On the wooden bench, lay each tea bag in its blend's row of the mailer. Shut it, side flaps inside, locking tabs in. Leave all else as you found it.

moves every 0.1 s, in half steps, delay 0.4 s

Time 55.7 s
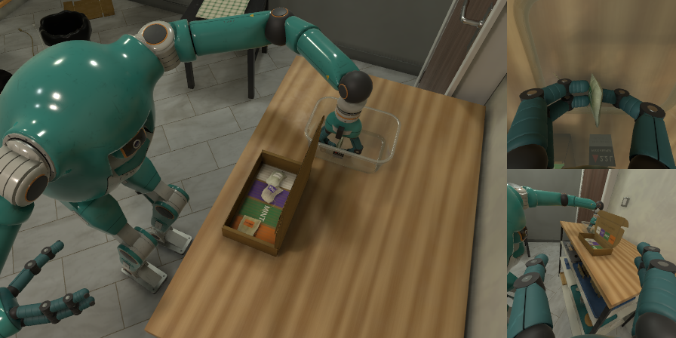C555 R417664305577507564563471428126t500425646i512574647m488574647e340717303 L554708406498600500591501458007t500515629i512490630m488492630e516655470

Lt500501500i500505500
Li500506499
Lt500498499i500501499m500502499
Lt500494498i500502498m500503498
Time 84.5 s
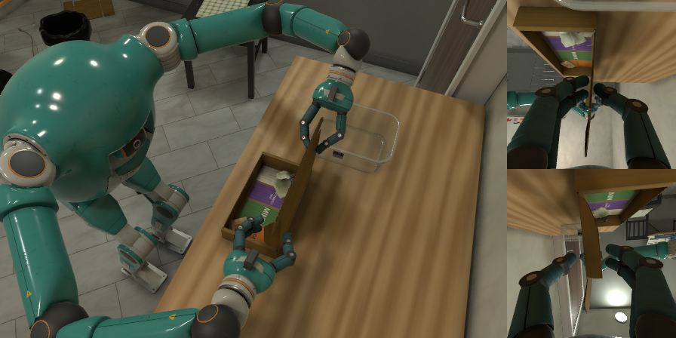C555 R508671329540534585410500543043t500469645i512529647m488529647e415679285 L534673383467564431590500457010t500514645i512487647m488487647e514657483

Lt500519500i500479499m500479499
Lt500513500m500488499
Lt500508499
Li500498500
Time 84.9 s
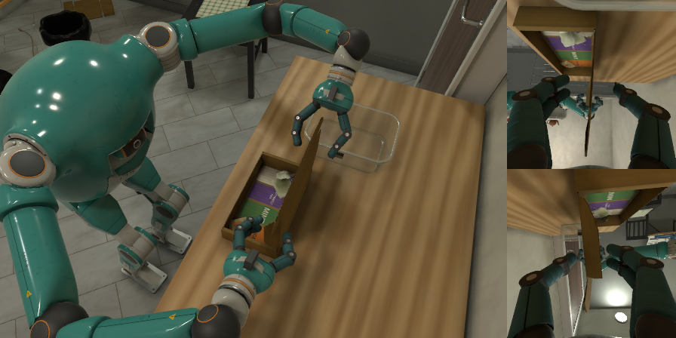C555 R508671329540534585410500543043t500469645i512529647m488530646e415679285 L534673383467564431590500457073t500546646i512456647m488456647e514657483

Lt500501500
hold
hold
hold
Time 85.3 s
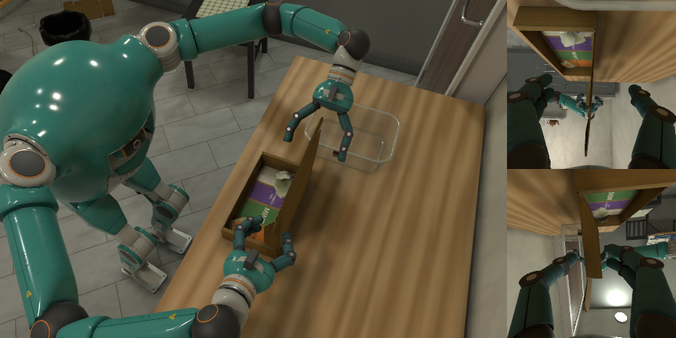C555 R508671329540534585410500543043t500469645i512529647m488530646e415679285 L534673383467564431590500457113t500566646i512436646m488435647e514657483

R501500497 L501498502
R495496484
R488490472 L502496503
R485484464 L506488513503500498500
R487482463497500502500 L511480522508498498500
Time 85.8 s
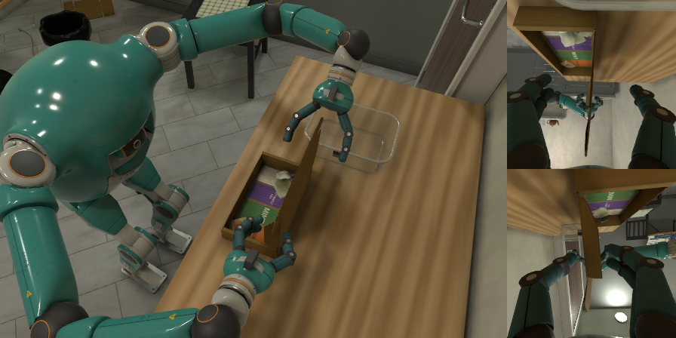C555 R508671329540534585410500543043t500469645i512529647m488530646e415679285 L534673383467564431590500457115t500567646i512435647m488435647e514657483

R491478466487500506500 L512474528510498496500
R494472471477498509500 L514470531511498495500
R498462478466496514500 L515468533511496495500
R503458482456494520500 L515470533511496495500
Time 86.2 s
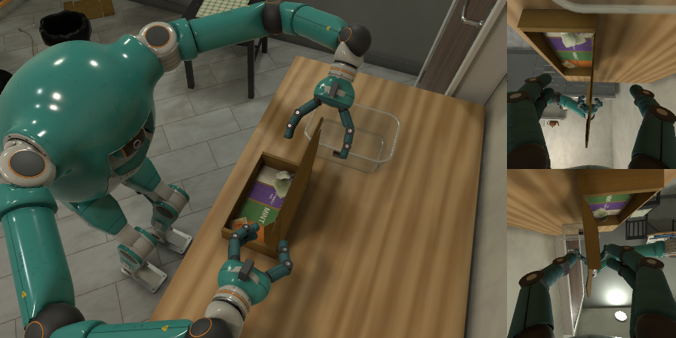C555 R506668323540534585410500543043t500469645i512529647m488530646e414678284 L535671385468566432590500457115t500567646i512435647m488435647e514656483

R506458487456496520500 L515470533510498494500
R506462491459496518500 L516470530510498494500
R503474493471498513500 L514472527510498496500
R502484496482498509500 L511478522508498498500
